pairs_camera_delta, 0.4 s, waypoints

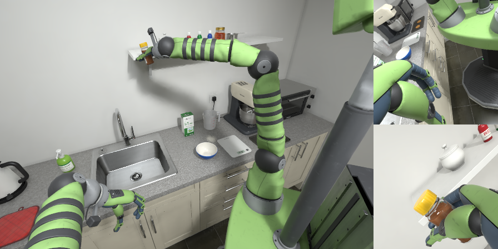R -244 -339 872, -87 18 47, 33 -51 79, 5, tips 15 38 148, 23 62 142, 6 53 144. L -204 326 575, -2 88 48, -75 31 -59, 56, tips 15 -5 146, 23 -77 144, 6 -76 143. Camera 851, -5 -84 -54

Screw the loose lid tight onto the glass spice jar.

R: position x=-3 y=-74 z=-14 rotation rx=+2.0 ry=+0.6 rz=+0.7 grip=-5 thumb thumb_x=+5 thumb_y=+27 thumb_z=-6 index index_x=-2 index_y=-17 index_z=-4 middle middle_x=+0 middle_y=-3 middle_z=-1 | L: position x=+0 y=+0 z=+0 grip=-1 thumb thumb_x=+0 thumb_y=+0 thumb_z=-1 index index_x=+0 index_y=+0 index_z=+0 middle middle_x=+0 middle_y=+0 middle_z=+0
